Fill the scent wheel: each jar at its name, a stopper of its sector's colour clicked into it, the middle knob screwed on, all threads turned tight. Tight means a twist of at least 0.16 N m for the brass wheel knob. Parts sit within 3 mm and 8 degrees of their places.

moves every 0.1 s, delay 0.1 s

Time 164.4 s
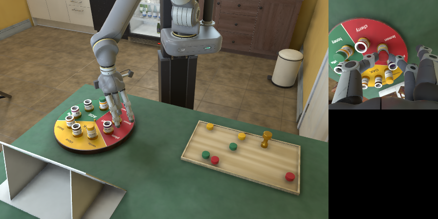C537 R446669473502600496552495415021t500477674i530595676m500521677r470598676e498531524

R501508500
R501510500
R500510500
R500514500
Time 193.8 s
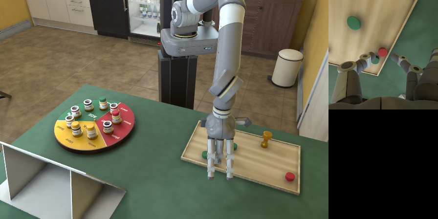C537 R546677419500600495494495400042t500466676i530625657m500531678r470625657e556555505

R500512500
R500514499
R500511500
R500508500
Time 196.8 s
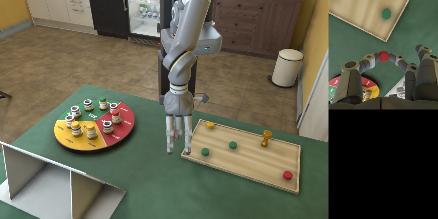C537 R508663432500600495502495400021t500479673i530594676m500523677r470594676e538539512

R452501518501498500500
R452500518501498501500
R451499518500498501500
R451500518500497500500
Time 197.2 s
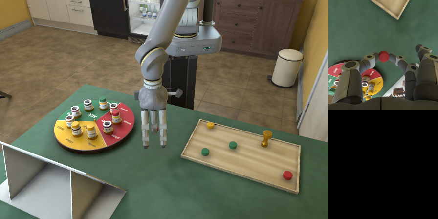C537 R487663440500600495505495400021t500479673i530594677m500523677r470594676e528536513

R451500518
R452500518500498500500
R452500518500497501500t500530484m500448466
R452500518
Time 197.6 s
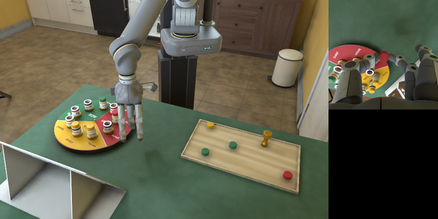C537 R465663448501600495509495401021t500479673i530594677m500523677r470594676e515536514

R453501518500498500500t500532483m500446464e476505500
R458502516t500530484m500448466
R465502513t500526488i500498501m500454473r500498501
R475505509t500523489m500457476
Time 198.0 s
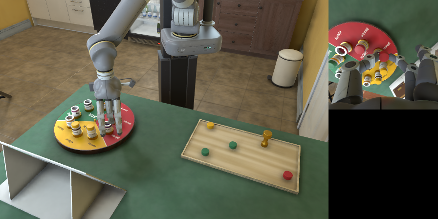C537 R445663455501600495512495401021t500479673i530594677m500523677r470594677e504537515

R487508505t500518493i500495502m500464482r500496502
R496508502t500513495m500471487
Rt500512496i500499500m500474489r500499500
Ri500503499r500502499
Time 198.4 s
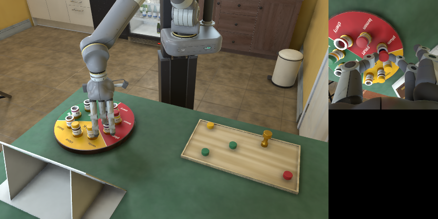C537 R440666457501600495512495401022t500477674i530590678m500523677r470590678e500540514

hold
Ri500503499r500503499
hold
R500500500
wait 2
R500503500
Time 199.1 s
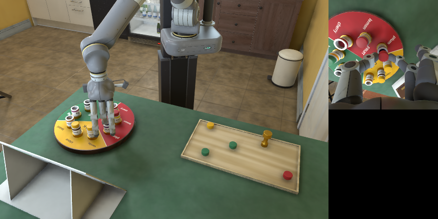C537 R440666457500600495512495401023t500477674i530593677m500523677r470593677e500540514

R499505501
R499506501
R500506500
R500507500
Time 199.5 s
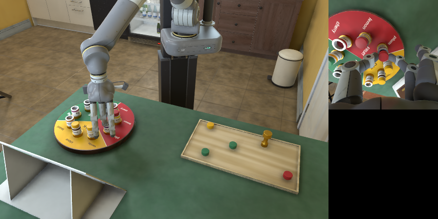C537 R440669458501600495512495401023t500477674i530593677m500523677r470593677e499540514

R500507500
R500509500
R500510500
R500513500t500518493i500502499m500470486r500502499
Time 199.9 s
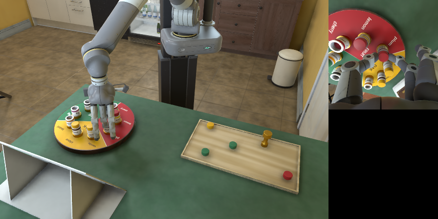C537 R440671458500600495512495401023t500477674i530593677m500522677r470593677e499542513

R500515500t500522491m500463482
R500515500t500526489m500458478
R500514500t500529486m500454473
R500507500t500532484m500449469
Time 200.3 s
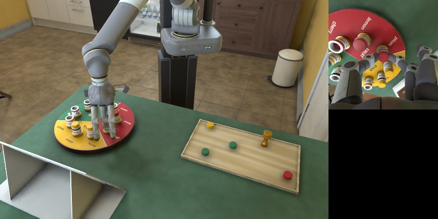C537 R440672458500600494512495401022t500477673i530595676m500522676r470595676e498542513

R500500500t500534483m500447466
R500499500
hold
Rt500530485i500499500m500452471r500499500
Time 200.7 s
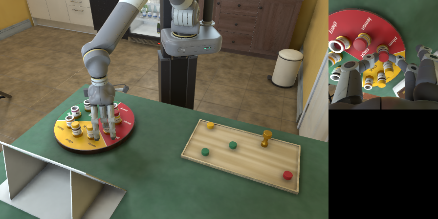C537 R440671458500600495512495401021t500477673i530595676m500522676r470595676e498542513

Rt500526488i500497501m500457476r500497501
Rt500518493i500496502m500469486r500496502
Rt500506498i500500501m500489497r500500501
R500499500t500499500i500502499m500501500r500502499
R500498500t500498500m500501500
R500497500t500498500m500502500
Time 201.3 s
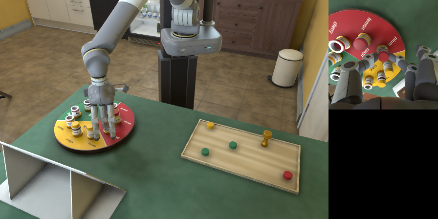C537 R440671457500600495512495401026t500475674i530593677m500524677r470593677e498542513

R502491499t500497500m500502500
R507486498i500501500m500502499r500501500
R523489492
R540497486t500498500i500509496m500503500r500509496
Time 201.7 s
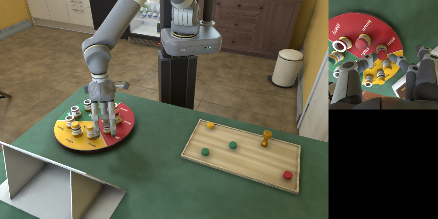C537 R442667457500600495511495401030t500473674i530595676m500526676r470595676e500540514

R550500482500501499500t500496501i500517491m500504501r500517491
R553500482t500496502i500520488r500517490
R552500482501502498500t500496501i500516489m500503501r500516489e529499495
R552500482501502497500t500497501i500513490m500502501r500514489e528501495
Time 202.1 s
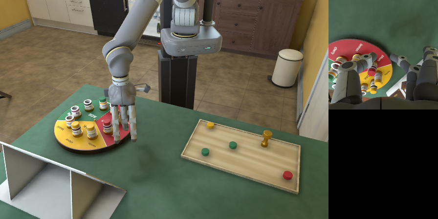C537 R464666449502600495510495401038t500469675i530613667m500530677r470611667e510537514

R552500481500502497500i500509493r500511492e525501497
R552500482500503498500i500506495e523501498
R552500482500503498500e523502497
R552500481500502498500r500501499
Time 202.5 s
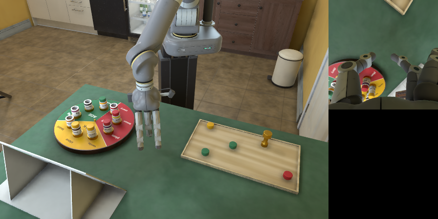C537 R487666441505600495506495400041t500467675i530624658m500531678r470624658e522537512

R552500481500502497500i500503497
R552500482500503497500
R552500482500503497500
R552500482500502498500
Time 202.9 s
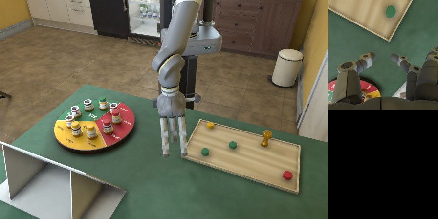C537 R510666433508600495501495400041t500467675i530622659m500531678r470624657e532539511

R552500482500502498500
R552500482499503497500
R552500482499503497500
R551500482500502498500
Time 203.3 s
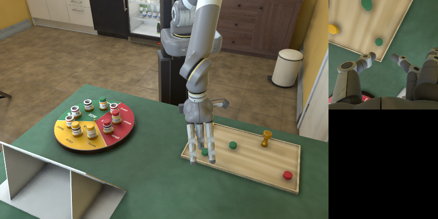C537 R534666425511599495497495400041t500467675i530622659m500531678r470624657e542543509

R552500482500502498500
R552500482499503497500e522515495
R552500482499503497500
R552500482499502497500
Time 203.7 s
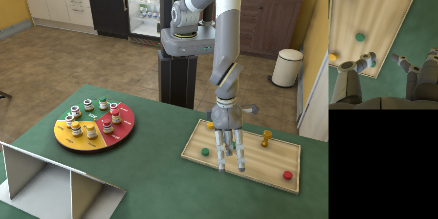C537 R557666417514599495493496400041t500467675i530622659m500531678r470624657e551549507

R552500481499502497500
R551500482499503498500
R552501482499503498500
R552502482499502497500
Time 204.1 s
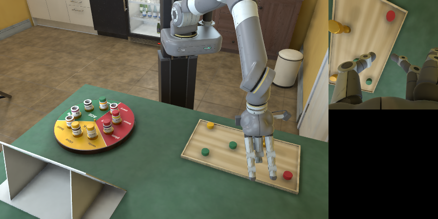C537 R580666409517598494488495401041t500467675i530622659m500531678r470624657e560558504

R550506482
R547509482499501498500
R540515486
R529519490499501499500
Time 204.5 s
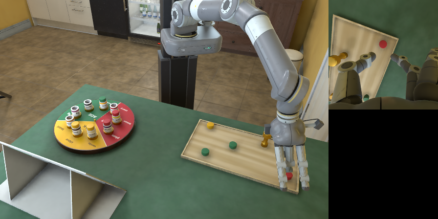C537 R602669401519598493486496401041t500467675i530622659m500531678r470624657e566574500

R515519494
R504516497
R500509498
hold
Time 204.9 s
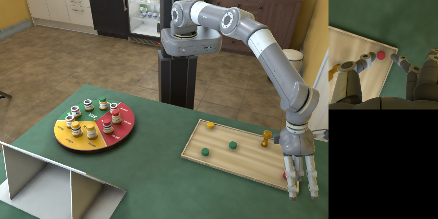C537 R608677399519598492486495401041t500467675i530622659m500531678r470624657e567587497

hold
hold
hold
hold
R498503502
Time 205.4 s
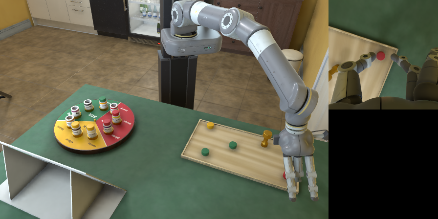C537 R608677399520598492486495401041t500467675i530622659m500531678r470624657e567587497

R496507504
R495511504
R496514503
R498513502
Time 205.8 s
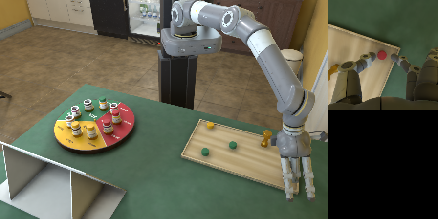C537 R606680400520598492486495401041t500467675i530622659m500531678r470624657e567586497

R500509501
R500504500
hold
Rt500499500
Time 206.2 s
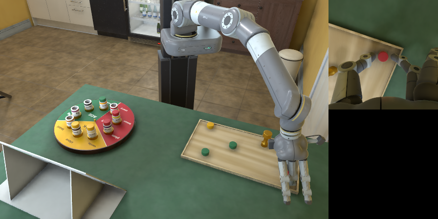C537 R606684401520598492486495401041t500467675i530622659m500531678r470624657e567587497

hold
Rt500499501
hold
Rt500498501
hold
Rt500504500i500502498m500496500
Rt500512500m500488500
Rt500512500
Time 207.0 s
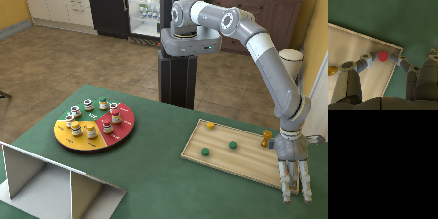C537 R606684401520598492485495401038t500468676i530622659m500529678r470624657e567587497

Rt500508500i500503497m500493500
Rt500511496i500502498m500484494r500497502
Rt500525488i500499501m500461479r500493506
Rt500538479i500495504m500445462r500492506
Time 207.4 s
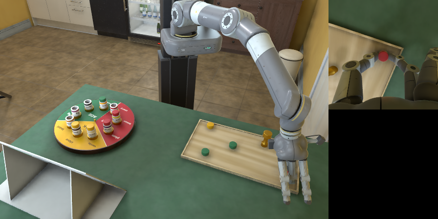C537 R606684401520598492486495401024t500476676i530621661m500522678r470622659e567587497

Rt500536480i500492506m500447464r500492506
R500498500t500532484i500491507m500451471r500492506
R500491500t500527488i500492506m500457477r500492505
R499481501t500522491i500492505m500464483r500492505
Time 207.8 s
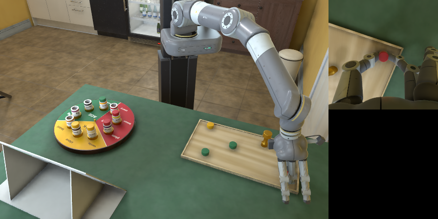C537 R606684401520598492486495401021t500477675i530612667m500522677r470613666e567587497

R493469504t500517493i500494504m500470487r500492505
R485462508r500492505e500463510
R473464514t500520492i500497502m500467485r500492505e497454514
R463472520501499500500t500525490i500499500m500462481r500491504e491452516
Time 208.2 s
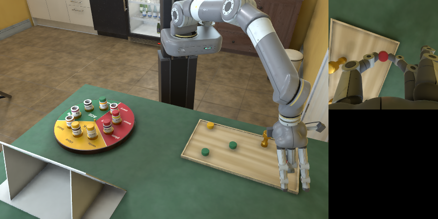C537 R601670403520598492486495401022t500476675i530606672m500522677r470603672e567576500

R457481523t500529487i500501499m500456476r500493504
R454489524t500532484i500500499m500452471r500495502
R453495525501499501500t500536481i500497501m500447466
R453498525t500539479i500495502m500443461
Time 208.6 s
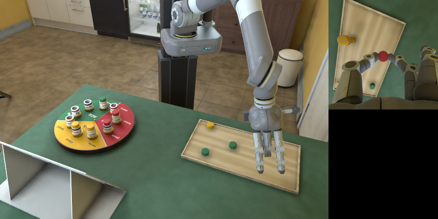C537 R582663413520598492487495401022t500477675i530604672m500521677r470595676e562555507

R454500525501499500500i500494503
R453500525i500494503
R453500525i500494503
R453500525501499501500
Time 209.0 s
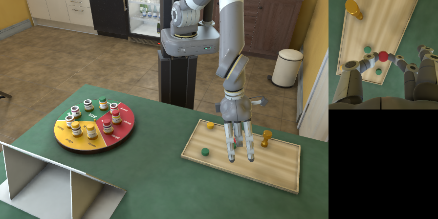C537 R562663424521598492488495401021t500477675i530597675m500521677r470594676e553543512

R453500525t500537481m500446464
R453500525500499500500t500537480
R454500525500499500500i500499500e481487508
R454500525
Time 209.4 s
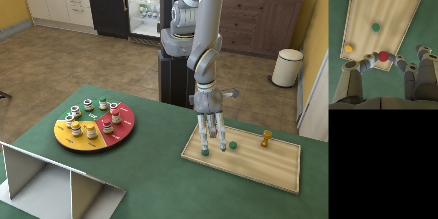C537 R541663436521598492489494401021t500477675i530594677m500521677r470594676e542535517

R454500525501499501500t500538479m500443461
R453500525
R452500525i500501500
R453500525501499500500
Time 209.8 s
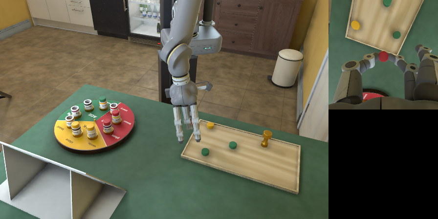C537 R520663447520598493490495401021t500477675i530594677m500521677r470594676e533530520

R454500525t500537481m500446464
R454500525i500499500
R454500525500499500500t500538479m500443461
R454500525
